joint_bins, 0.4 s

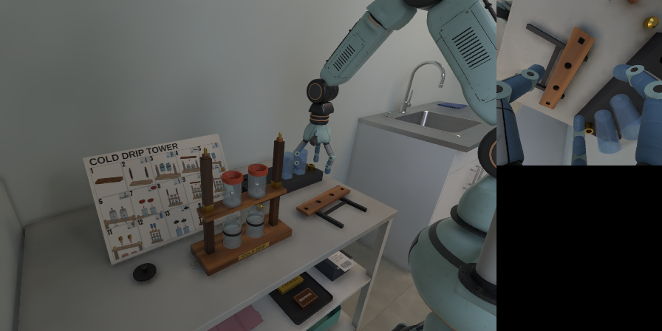R joints -4 28 109 -2 38 0, 458 30 182, -2 -1 -100, 100 9 -2, 96, tips 0 -56 147, 48 28 147, -49 28 147. Torso joints 308. Base. Camera -106 705 568, 74 -52 -42, -57 -82 3

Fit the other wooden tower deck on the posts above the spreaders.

150 162 127 132 94 100 173 128 128 128 128 128 128 128 128 128 128 128 128 128
